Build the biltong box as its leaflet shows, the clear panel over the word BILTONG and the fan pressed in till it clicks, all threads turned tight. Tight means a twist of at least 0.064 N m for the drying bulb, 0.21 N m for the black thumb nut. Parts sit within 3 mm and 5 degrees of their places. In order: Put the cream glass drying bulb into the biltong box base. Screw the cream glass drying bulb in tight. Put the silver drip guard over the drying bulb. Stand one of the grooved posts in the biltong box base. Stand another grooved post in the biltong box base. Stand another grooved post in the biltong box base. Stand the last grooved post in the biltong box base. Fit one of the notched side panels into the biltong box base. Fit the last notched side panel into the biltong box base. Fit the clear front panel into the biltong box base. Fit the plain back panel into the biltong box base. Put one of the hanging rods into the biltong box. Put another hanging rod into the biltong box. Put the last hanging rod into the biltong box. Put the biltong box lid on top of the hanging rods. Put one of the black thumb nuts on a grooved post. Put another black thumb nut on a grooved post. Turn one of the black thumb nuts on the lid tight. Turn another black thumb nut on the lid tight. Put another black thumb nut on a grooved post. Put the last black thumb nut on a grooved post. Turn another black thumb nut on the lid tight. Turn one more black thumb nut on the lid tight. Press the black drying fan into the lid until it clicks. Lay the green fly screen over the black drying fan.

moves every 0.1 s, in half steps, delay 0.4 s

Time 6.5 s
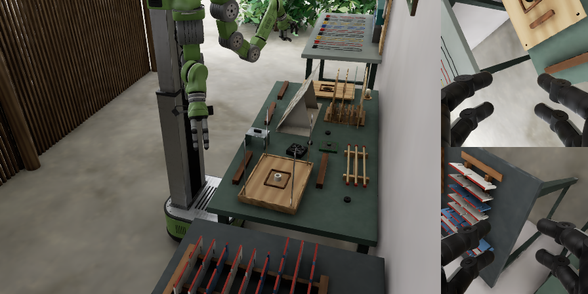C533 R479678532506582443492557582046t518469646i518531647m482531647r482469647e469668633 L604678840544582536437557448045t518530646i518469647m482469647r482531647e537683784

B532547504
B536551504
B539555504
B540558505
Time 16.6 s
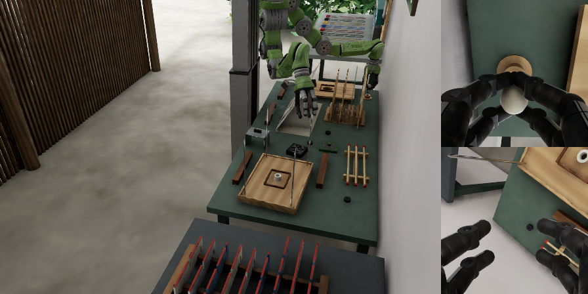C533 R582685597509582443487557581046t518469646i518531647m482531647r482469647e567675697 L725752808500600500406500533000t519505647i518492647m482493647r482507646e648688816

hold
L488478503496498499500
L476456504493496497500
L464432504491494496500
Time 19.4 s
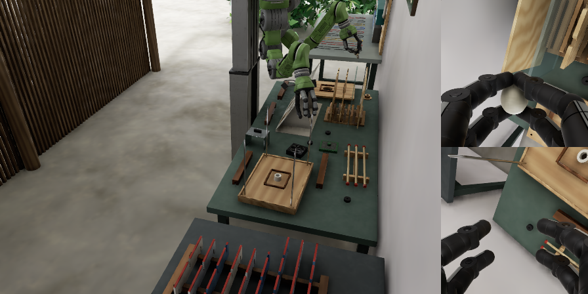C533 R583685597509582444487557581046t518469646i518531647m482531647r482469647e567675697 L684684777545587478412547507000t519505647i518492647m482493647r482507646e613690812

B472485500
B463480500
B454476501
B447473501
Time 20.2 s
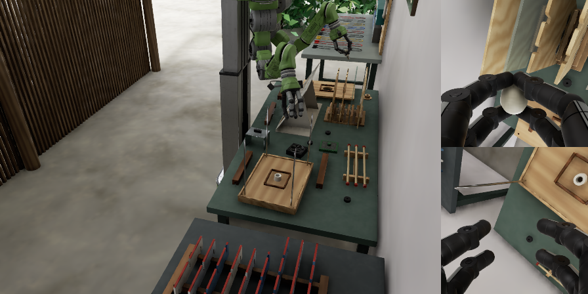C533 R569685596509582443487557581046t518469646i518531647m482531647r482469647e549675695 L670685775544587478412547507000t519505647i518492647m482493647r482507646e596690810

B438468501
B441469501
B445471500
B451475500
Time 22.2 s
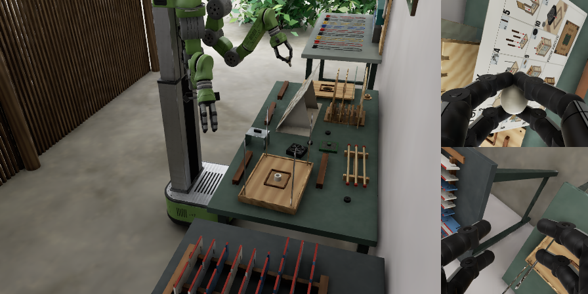C533 R483685573509582443487557581046t518469646i518531647m482531647r482469647e467675672 L584684752545587478412547506000t519505647i518492647m482493647r482507646e513690787

B472436499
B472435499
B472434500
B471434500
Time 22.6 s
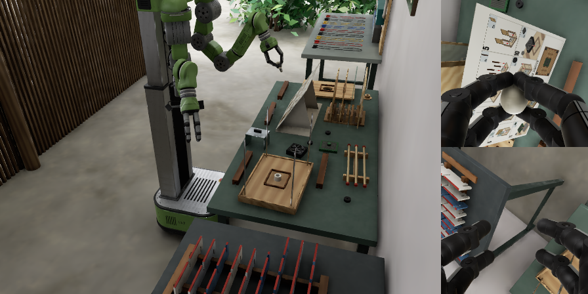C533 R468685555509582443487557581046t518469646i518531647m482531647r482469647e451675654 L569684734545587478412547506000t519505647i518492647m482493647r482507646e498690769

B471434499
B472436499
B474439499
B474441499
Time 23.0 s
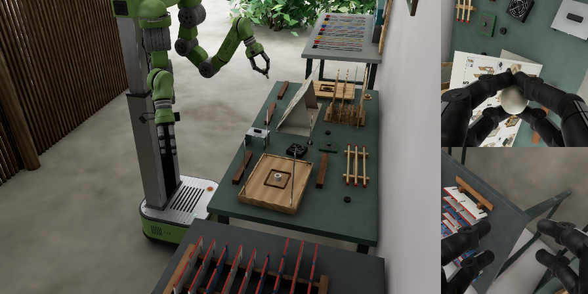C533 R447685533509582444487557581046t518469646i518531647m482531647r482469647e432675633 L549684712545587478412547507000t519505647i518492647m482493647r482507646e478690748

B476444499
B478449500
B480454500
B482459499
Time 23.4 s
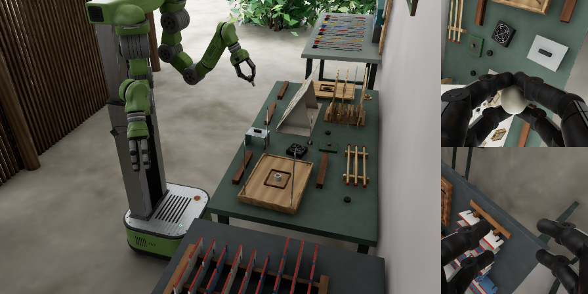C533 R427685512509582444488557581046t518469646i518531647m482531647r482469647e412675612 L529684690545587478412547507000t519505647i518492647m482493647r482507646e459690727

B485465499
B488472500
B490478500
B493485500
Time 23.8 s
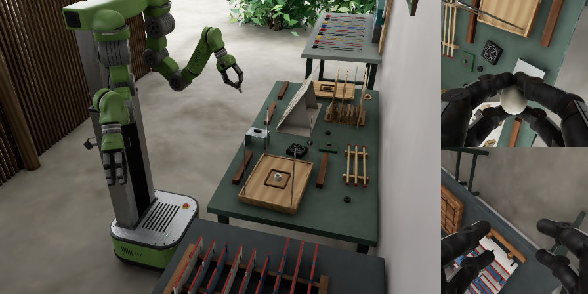C533 R411685494509582444488557581046t518469646i518531647m482531647r482469647e396675594 L514684673545587478412547507000t519505647i518492647m482493647r482507646e443690709

B497492500
B502496500
B510491500
B520482500
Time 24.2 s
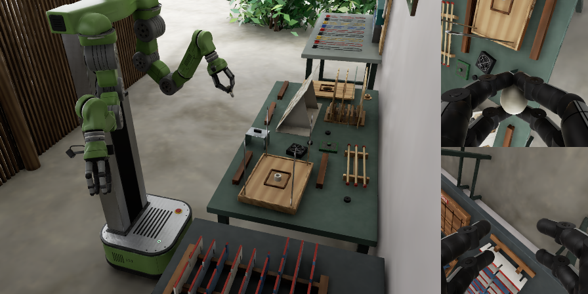C533 R401685484509582444488557581046t518469646i518531647m482531647r482469647e387675585 L504684663545587478412547507000t519505647i518492647m482493647r482507646e434690699

B530472499
B538464499
B544458499
B547456499
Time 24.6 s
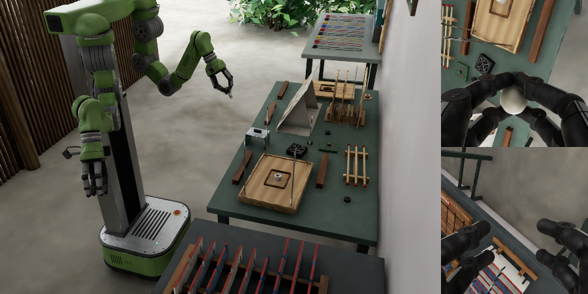C533 R401684482509582443488558581046t518469646i518531647m482531647r482469647e386675581 L504684661545586477412547507000t519505647i518492647m482493647r482507646e433690696

B548455499
B547456499
B544459499
B538465499
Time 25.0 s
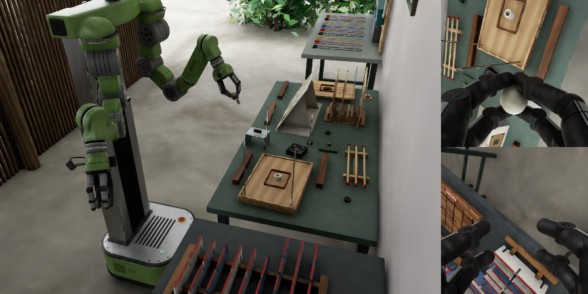C533 R410685464509582443488557581046t518469646i518531647m482531647r482469647e395675563 L513684642545587477412547507000t519505647i518492647m482493647r482507646e443690678

B530472500
B520481500
B510490500
hold
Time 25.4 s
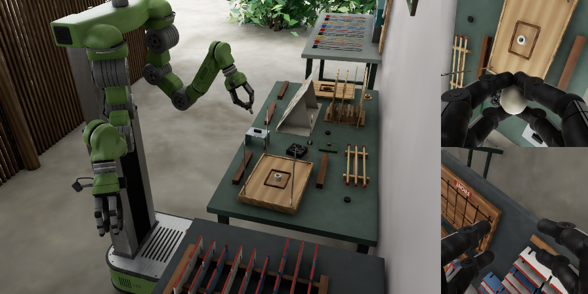C533 R422685440508582443488557581046t518469646i518531647m482531647r482469647e407675540 L526684618544587477412547508000t519505647i518492647m482493647r482507646e455690655

hold
hold
hold
hold
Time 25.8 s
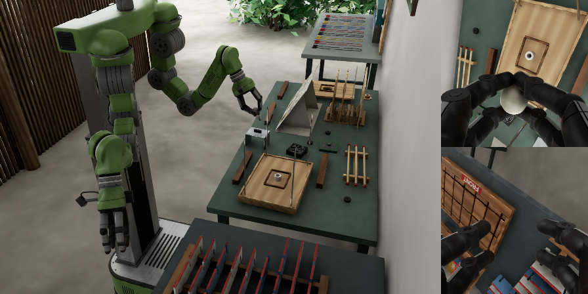C533 R428686428508582444488557581046t518469646i518531647m482531647r482469647e412675529 L532685606544587478412547508000t519505647i518492647m482493647r482507646e460690644

hold
hold
hold
hold
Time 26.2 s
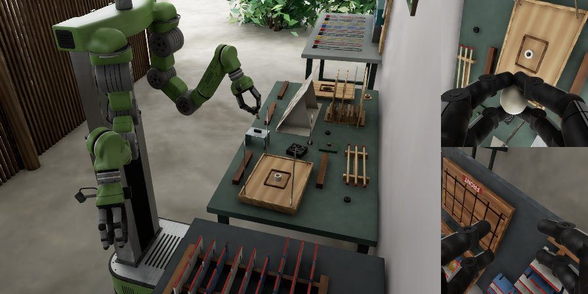C533 R427684430508582443488557581046t518469646i518531647m482531647r482469647e413675529 L531684608544587477412547507000t519505647i518492647m482493647r482507646e460690643

hold
L508518498503500505500
L518540491507500511500e513502493
L532564486510500516500e517500492
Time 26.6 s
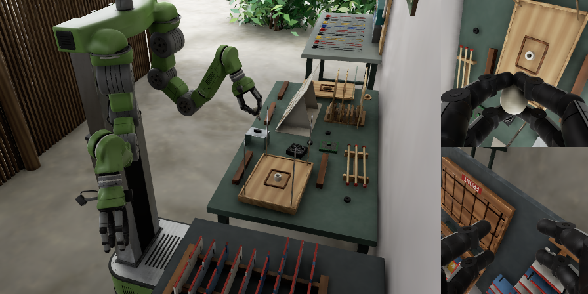C533 R427685429508582444488557581046t518469646i518531647m482531647r482469647e413675529 L531684607544587477412547508000t519505647i518492647m482493647r482507646e460690643

Re500500502 L537578485511500518500e518494491
L541588484512500522500e528500487
L541590484512500522500e537504483
L543590483512500522500
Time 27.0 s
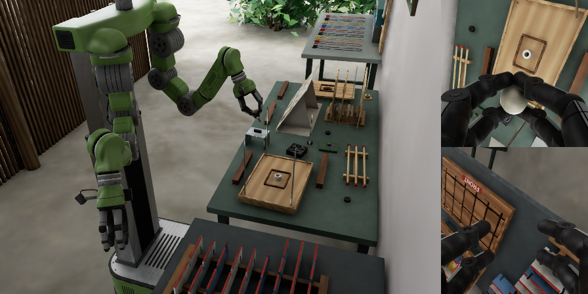C533 R427685429508582443488557581046t518469646i518531647m482531647r482469647e413675529 L533688606541589479410543509000t519505647i518492647m482493647r482507646e462690643

L543590483511500520500
L543592483509500520500
L541592484509500520500
L541588484507500521500
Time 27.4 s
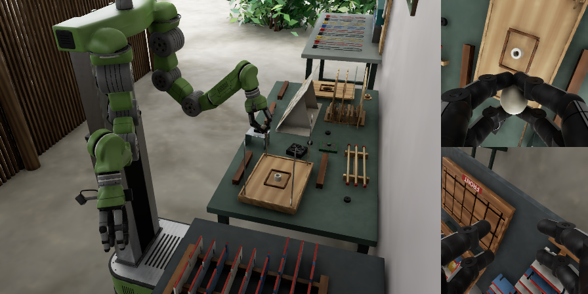C533 R427685429508582443488557581046t518469646i518531647m482531647r482469647e413675529 L541706602527596488405528512000t519505647i518492647m482493647r482507646e468690640

L539584484507498519500
L528572489505498513500
L517560494501500506500
L506548501
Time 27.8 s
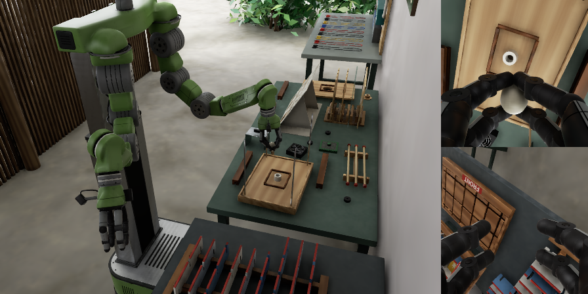C533 R427685429508582443488557581046t518469646i518531647m482531647r482469647e413675529 L549725598511599496402512514000t519505647i518492647m482493647r482507646e478690634

L500540502500500498500
L499524502
hold
hold
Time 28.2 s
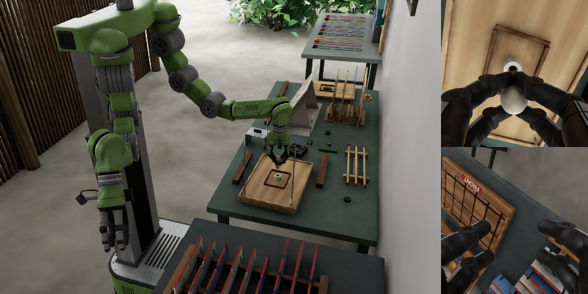C533 R427685429508582443488557581046t518469646i518531647m482531647r482469647e413675529 L556741596500600500401500513000t519505647i518492647m482493647r482507646e487687630

L499498502
L499500502
L499506504
L499514504
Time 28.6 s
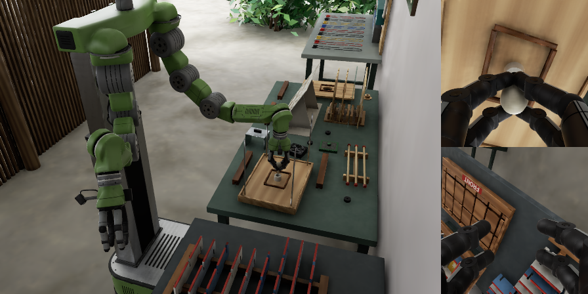C533 R427685429508582443488557581046t518469646i518531647m482531647r482469647e413675529 L556747595500600500401500513000t519505647i518492647m482493647r482507646e487688630

L499516502
L500516502
L500516502
L499514502
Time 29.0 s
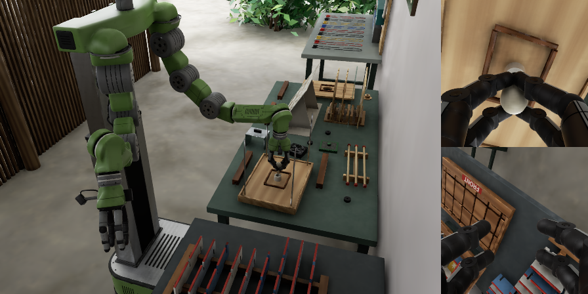C533 R427685429508582443488557581046t518469646i518531647m482531647r482469647e413675529 L556747596500600500401500513000t519505647i518492647m482493647r482507646e487688630

hold
hold
L499500504
hold
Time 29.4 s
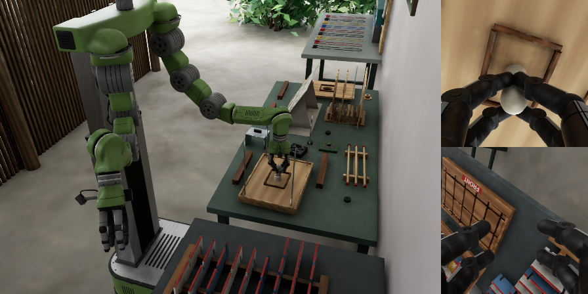C533 R427685429508582443488557581046t518469646i518531647m482531647r482469647e413675529 L556750596500600500401500513000t519505647i518492647m482493647r482507646e487688630

L499500504500508500500t499493497i500510496m500508497r500491497
L499500504500546500500t499490495i500514493m500512494r500487494
L499500504500588500500i500515493m500513494
L501500504500612500500t499490495r500487494
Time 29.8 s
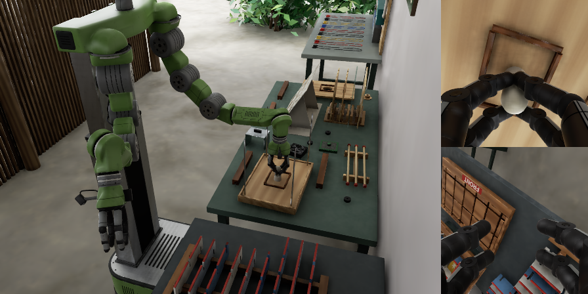C533 R427685429508582443488557581046t518469646i518531647m482531647r482469647e413675529 L556752595500600500401500513000t519505647i518492647m482494646r482507646e487689630

L501500504500618500500
L499500504500618500500
L499500504500620500500
L499500504500618500500
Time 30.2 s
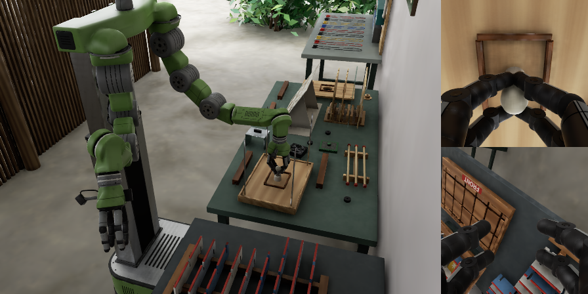C533 R427685429508582443488557581046t518469646i518531647m482531647r482469647e413675529 L556752595500600500414500551000t519505647i518492647m482494646r482506646e487689630

L499500504500618500500
L499500504500618500500
L499500504500618500500
L499500504502618500500
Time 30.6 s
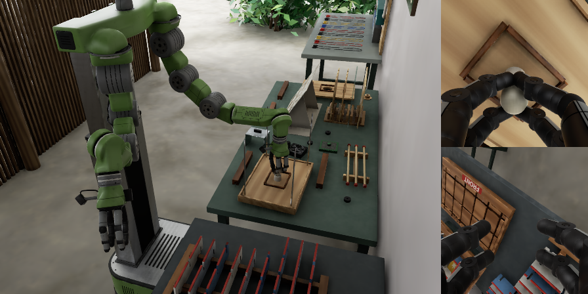C533 R427685429508582443488557581046t518469646i518531647m482531647r482469647e413675529 L556752595500600500481500598000t519504647i518492647m482494646r482506646e487688630

L499500504502618500500
L499500504500618500500
L499500506500618500500
L499500506500616500500
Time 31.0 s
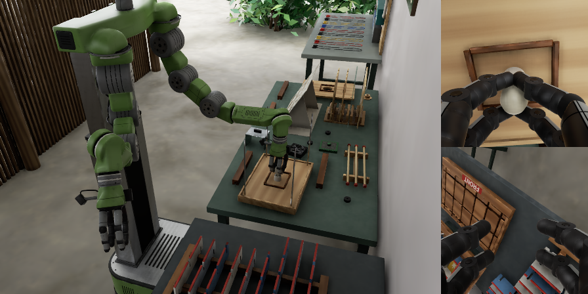C533 R427685429508582443488557581046t518469646i518531647m482531647r482469647e413675529 L556752595500600499559500580000t519504646i518492647m482494646r482506646e487687630

L499500504500616500500
L499500504500618500500
L499500506500618498500
L499500506500618498500
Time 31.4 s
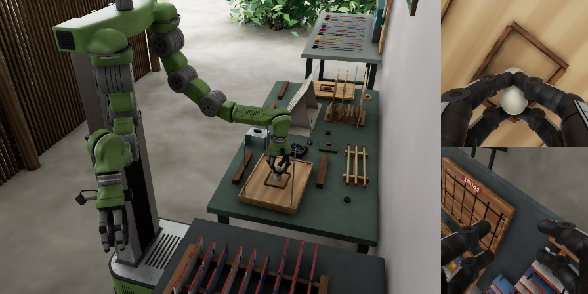C533 R427685429508582443488557581046t518469646i518531647m482531647r482469647e413675529 L556752595500600500599500510000t519504646i518492647m482494646r482506646e487685630

L499500506500618500500
L499500506502618500500
L501500506500618500500
L501500506500618498500
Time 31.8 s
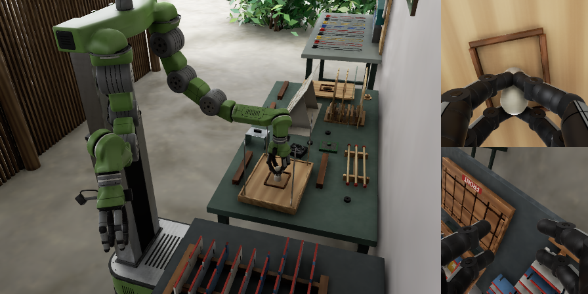C533 R427685429508582443488557581046t518469646i518531647m482531647r482469647e413675529 L556752595500600500574500433000t519504647i518493647m482494646r482506646e487684630

L499500506500616498500
L499500504500616500500
L501500504500618500500
L501500504500618500500
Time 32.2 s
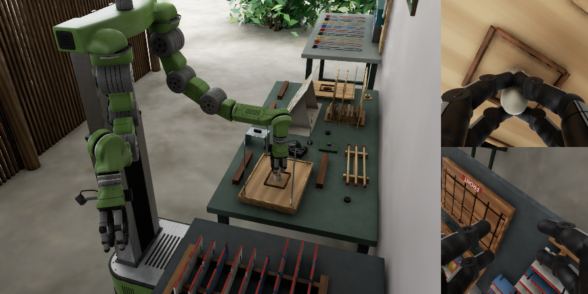C533 R427685429508582443488557581046t518469646i518531647m482531647r482469647e413675529 L556752595500600500500500400000t519505647i518493647m482494646r482507646e487682630

L499500504500610500500
L499500504500572500500t499495497i500508496m500506496r500492496
Lt499505499i500498499m500496499r500503499
Lt499512500i500491500m500489500r500510500
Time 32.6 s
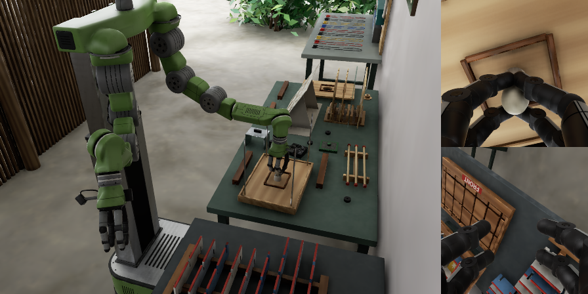C533 R427685429508582443488557581046t518469646i518531647m482531647r482469647e413675529 L556753595500600500426500432000t519505647i518493647m482495646r482507646e487681630

L499500504t499512500i500489500m500488501r500511501
Lt499512501i500488501m500488502r500511502
Lt500506500i500494500m500494501r500505501
Lt500501500i500499500m500499500r500501500
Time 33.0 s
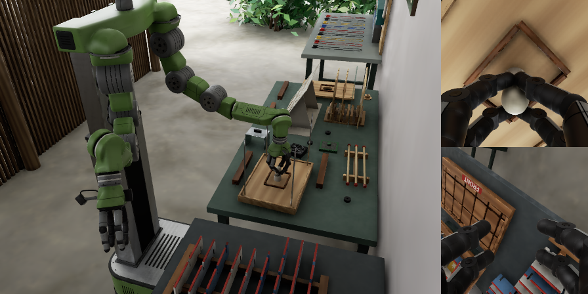C533 R427685429508582443488557581046t518469646i518531647m482531647r482469647e413675529 L556753595500600500405500469000t519507646i518492646m482493645r482508646e488679630

L499498502500492500500t500498500
L499498502500454500500m500501500
L500498502500412500500
L499500502500388500500
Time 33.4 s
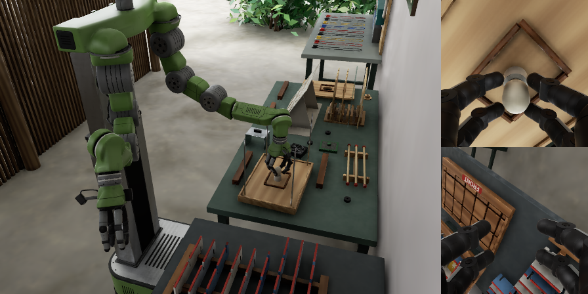C533 R427685429508582443488557581046t518469646i518531647m482531647r482469647e413675529 L556753596500600500405500468023t518520647i518481646m482481647r482518647e488679630

L499498502500384498500
L499498502500384498500
L499498502500382500500
L500498502500382500500
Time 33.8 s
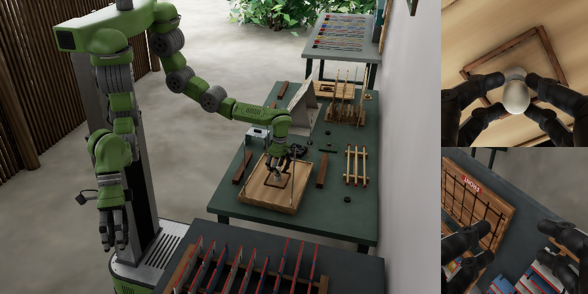C533 R427685429508582443488557581046t518469646i518531647m482531647r482469647e413675529 L556753596500600500426500433020t518518647i518482646m482482647r482518647e488680630

L500498502500384500500
L498500500500384500500
L499498502500384500500
L499498502500382500500
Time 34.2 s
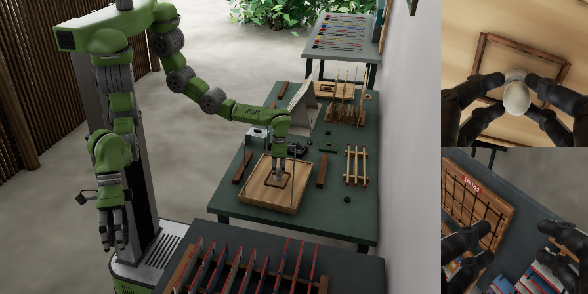C533 R427685429508582443488557581046t518469646i518531647m482531647r482469647e413675529 L556753596500600500500500400019t518518647i518482646m482482647r482518647e487682630

L499498502500382500500
L498500500500382500500
L499500502500384500500
L499498502500384500500
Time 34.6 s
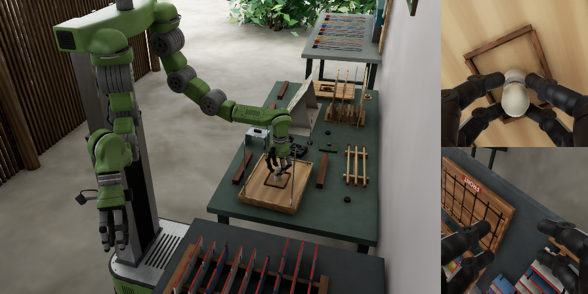C533 R427685429508582443488557581046t518469646i518531647m482531647r482469647e413675529 L556753596500600500573500432019t518518647i518482646m482482647r482518647e487684630

L499498502500382500500
L500498502500382500500
L499498502500384500500
L499498502500382500500
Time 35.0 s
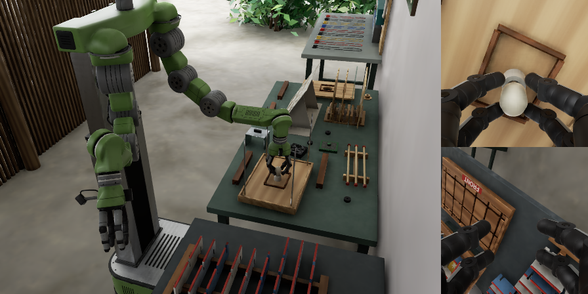C533 R427685429508582443488557581046t518469646i518531647m482531647r482469647e413675529 L556753596500600500600500509019t518518647i518482646m482482647r482518647e487686630

L499498502500382500500
L499498502500382500500
L499498502500384500500
L499498502500384500500
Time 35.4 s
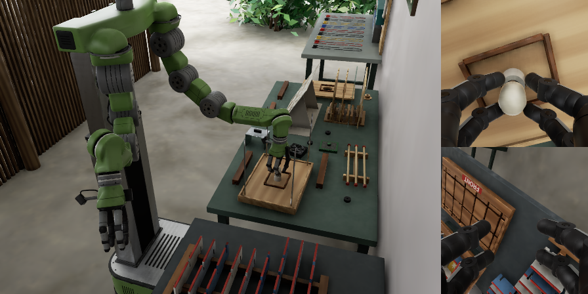C533 R427685429508582443488557581046t518469646i518531647m482531647r482469647e413675529 L556753596500600500561500580019t518518647i518482646m482482647r482518647e487687630

L499500502500384500500
L499500502500382500500
L500498502500384498500t500497500i500502500m500503500r500497500
L499498502500384498500t500495500i500504500m500505500r500495500
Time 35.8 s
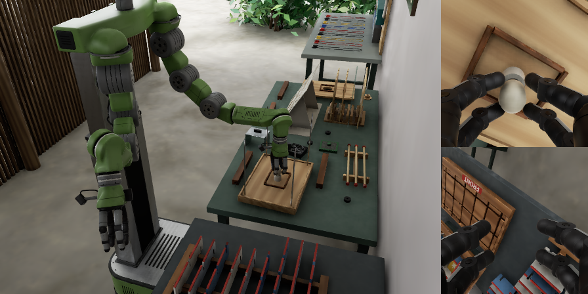C533 R427685429508582443488557581046t518469646i518531647m482531647r482469647e413675529 L556752596500600500491500600019t518518647i518482646m482482647r482518647e487688630

L499498502500390500500t500495500i500504500m500505500r500495500
L499498502500428500500t500495500i500504500m500505500r500495500
Lt500499500i500504500m500505500r500495500
Li500504500m500505500r500495500
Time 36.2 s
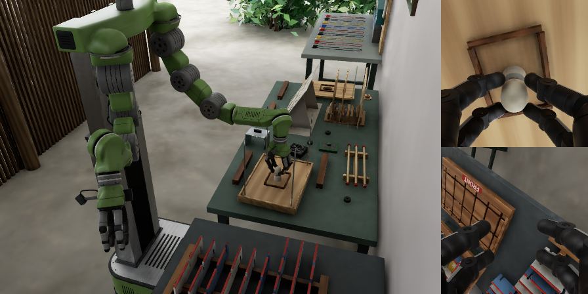C533 R427685429508582443488557581046t518469646i518531647m482531647r482469647e413675529 L556752596500600500415500553017t518516647i518483646m482483647r482517647e487688630

Lt500501500i500499500m500505500r500495500
L499500502498500500500i500499500m500505500r500494500
Lt500497499i500503499m500502499r500498499
L499500502500524500500t500494498i500508498m500505497r500495497
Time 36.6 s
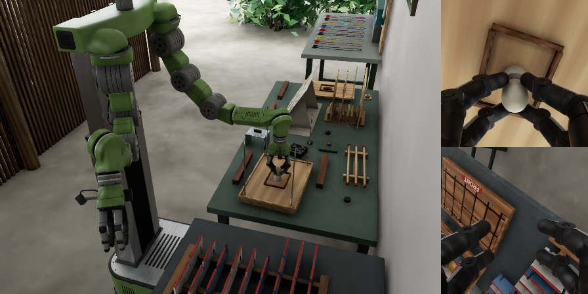C533 R427685429508582443488557581046t518469646i518531647m482531647r482469647e413675529 L556752596500600500401500513010t518513647i518487647m482489647r482511647e487689630

L499498502500570500500m500505497r500495497
L499498502500604500500t500494498i500508497m500506497r500493497
L499498502500616500500i500509497m500507497r500492497
L499498502500616500500t500494498i500510496m500509496r500491496
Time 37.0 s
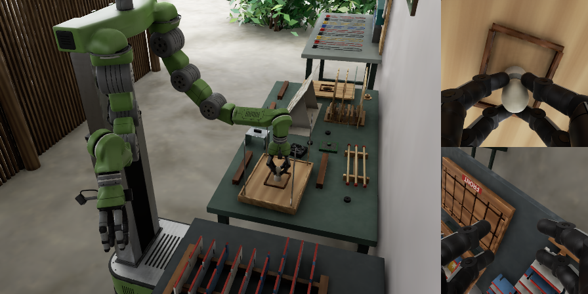C533 R427685429508582443488557581046t518469646i518531647m482531647r482469647e413675529 L556752596500600500401500514010t518513647i518487646m482493647r482507647e487689631

L499498502500618500500t500494497i500511495m500510495r500490495
L499498504500618500500t500494497i500512495m500511495r500489495
L499498504500618500500i500512494
L499498504500616500500t500494498i500514494m500512495r500488495
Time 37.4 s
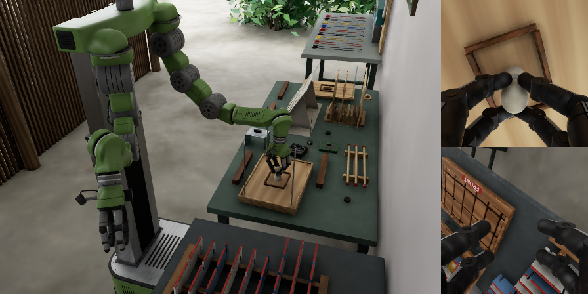C533 R427685429508582443488557581046t518469646i518531647m482531647r482469647e413675529 L556753595500600500434500575004t519510646i518490646m482494646r482506646e487688630

L499498504500618500500
L499498504500618500500i500512495
L499498504500618500500t499494497i500512495m500513494
L499498504500616500500r500488494
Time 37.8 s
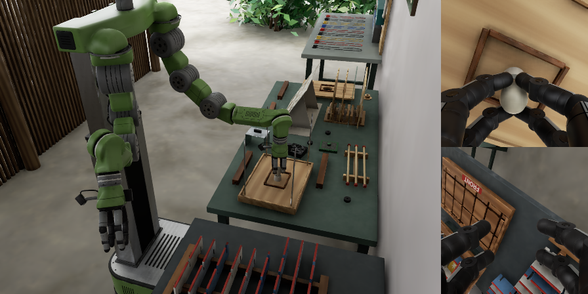C533 R427685429508582443488557581046t518469646i518531647m482531647r482469647e413675529 L556753595500600500512500599002t519508645i518491646m482494646r482505646e487688630

L499500504500616500500
L499498504500616500500
L499498504500618500500t500495498
L499500506500618500500
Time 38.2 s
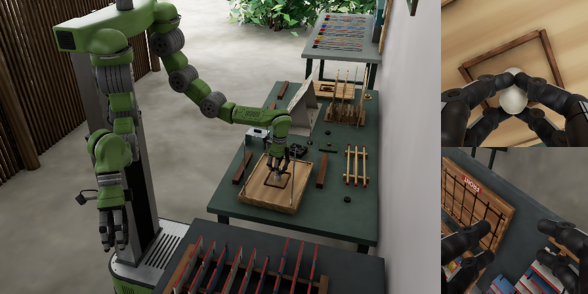C533 R427685429508582443488557581046t518469646i518531647m482531647r482469647e413675529 L556753595500600500582500558000t519506645i518492645m482494646r482505646e487687630

L499498506500618500500
L499498506500616500500
L499498506500616500500
L501498506500618500500
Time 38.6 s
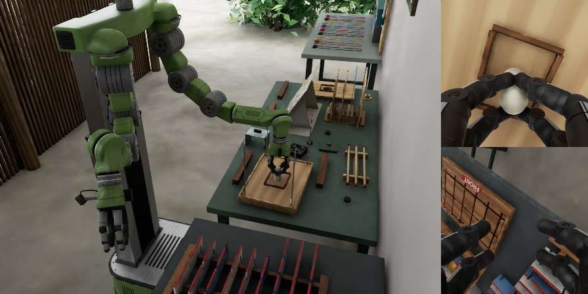C533 R427685429508582443488557581046t518469646i518531647m482531647r482469647e413675529 L556753595500600500598500479000t519507645i518493645m482494646r482505646e487686630

L501498504500618498500
L501498504500618498500
L501498504500618500500
L501498504500616500500
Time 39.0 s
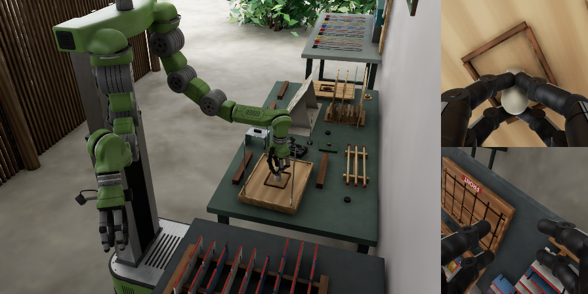C533 R427685429508582443488557581046t518469646i518531647m482531647r482469647e413675529 L556753595499600500550500414000t519506645i518494645m482495646r482506646e487684630

L501498504500616500500
L499498504500618500500
L499498504498618500500
Re500502500 L499498504498592500500t499496498i500508496m500510495r500489495e502484500
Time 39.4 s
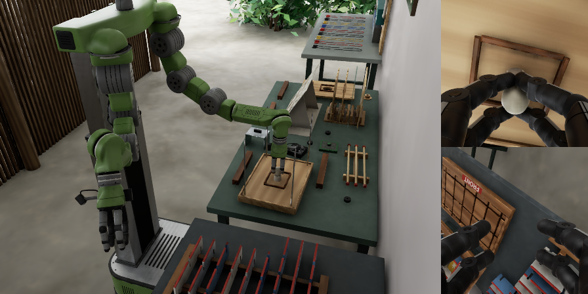C533 R427685429508582443488557581046t518469646i518531647m482531647r482469647e413675529 L556753595500600500470500405000t519506645i518494645m482495646r482506646e487683630

L499498504500548500500t499502500i500501499m500501498r500498498
Lt499509501i500492501m500491500r500507500
Lt499511501i500489501m500488501r500511500
Lt499511502i500488502m500487502r500512501
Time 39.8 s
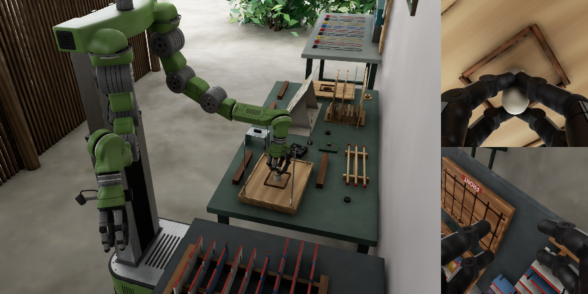C533 R427685429508582443488557581046t518469646i518531647m482531647r482469647e413675529 L556753595500600500410500457000t519506645i518494645m482495646r482506646e487681630

Li500491501m500492501
Lt500501500i500497500m500497500r500503500
Lt500499500
L499500502500476500500i500501500m500501500r500499500
